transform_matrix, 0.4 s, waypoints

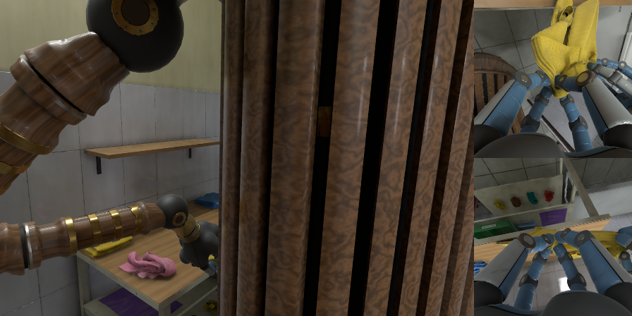R 405 -153 122, 42 37 -83, 29 81 51, 2, tips 0 -9 179, 15 0 180, 0 12 179, -15 0 179. L 360 -10 132, 29 -57 -77, 83 -26 50, 4, tips 0 13 177, 13 1 177, -1 -10 179, -15 1 179. Base. Camera -349 299 592, 88 -45 -17, -45 -89 3
right matrix: -0.859 0.290 0.423 0.405 0.456 0.808 0.373 -0.153 -0.233 0.513 -0.826 0.122; gripper: 0.002; thumb: 0.000 -0.009 0.179; index: 0.015 0.000 0.180; middle: 0.000 0.012 0.179; ring: -0.015 0.000 0.179
left matrix: 0.484 0.825 0.292 0.360 0.782 -0.258 -0.567 -0.010 -0.393 0.503 -0.770 0.132; gripper: 0.004; thumb: 0.000 0.013 0.177; index: 0.013 0.001 0.177; middle: -0.001 -0.010 0.179; ring: -0.015 0.001 0.179
base: 0.000 0.000 0.000

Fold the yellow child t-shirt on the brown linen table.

right matrix: -0.863 0.289 0.415 0.400 0.453 0.807 0.380 -0.151 -0.225 0.516 -0.826 0.124; gripper: 0.000; thumb: 0.000 0.017 0.161; index: -0.021 0.000 0.153; middle: 0.000 -0.022 0.153; ring: 0.020 0.000 0.154
left matrix: 0.484 0.827 0.285 0.353 0.782 -0.264 -0.564 -0.006 -0.392 0.496 -0.775 0.135; gripper: 0.000; thumb: 0.000 -0.008 0.163; index: -0.018 0.000 0.153; middle: 0.000 0.025 0.151; ring: 0.018 0.000 0.153
base: -0.010 0.019 0.000
